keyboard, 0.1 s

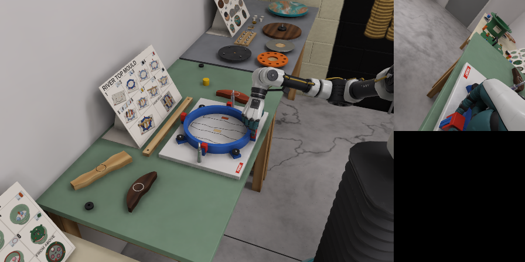R 229 902 1153, -2 100 -2, -38 -3 -93, 9, tips 15 30 124, 15 65 125, 6 45 63, -10 43 56, -22 42 51. Base. Camera 970, 0 61 79, 100 1 0

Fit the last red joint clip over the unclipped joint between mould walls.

> r5 z5
